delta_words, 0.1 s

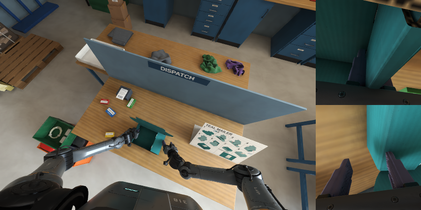R 76 920 21, -17 82 54, -92 -33 21, 60. L -192 990 136, 17 90 40, -92 0 39, 14. Base. Head 10 69. Camera 1815, 0 93 36, 100 0 0

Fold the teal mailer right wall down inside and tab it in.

R left 25 down 1 away 10 tipaway 0 open 1 L down 6 near 3 tipaway 1 tipright 1 close 2 B500500500
